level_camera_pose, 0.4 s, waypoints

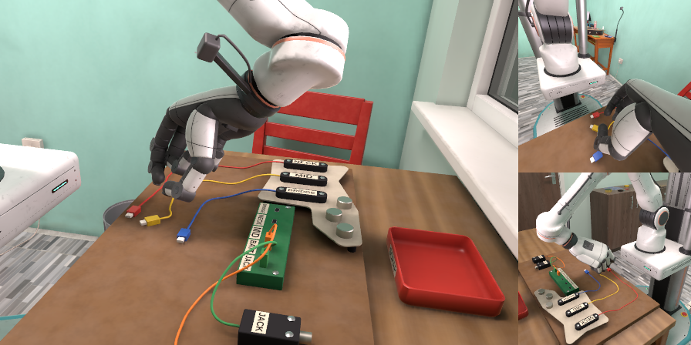R -126 279 559, -40 89 -24, -53 -1 85, 10, tips 24 44 154, 25 90 157, 9 61 105, -14 57 93, -31 56 84. Base. Camera 1106, 2 40 92, 100 -6 0
R468570390460589476447499585010t500500500i500500500m500500500r500500500l500500500 B500500500

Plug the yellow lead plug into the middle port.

R468571390460589476447499585010
